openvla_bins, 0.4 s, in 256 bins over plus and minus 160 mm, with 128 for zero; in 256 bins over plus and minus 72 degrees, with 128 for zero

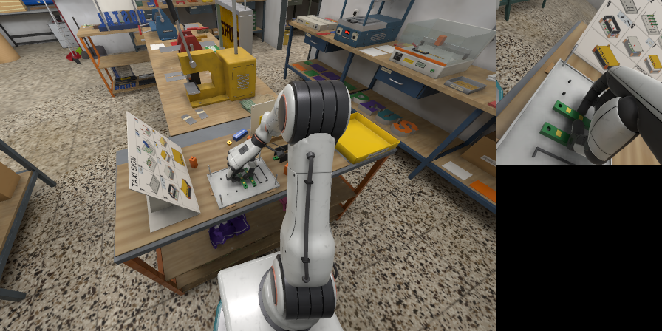R -31 64 867, -3 68 73, -93 25 -28, 1, tips 25 51 154, 25 83 156, 10 64 89, -14 61 79, -31 59 73. Base. Head -17 48. Camera 712, 0 -66 -75

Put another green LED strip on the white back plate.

128 124 124 133 135 121 0 128 128 128 128 128 128 128 128 128 128 128 128 128 128 128 128 128 128 128 128
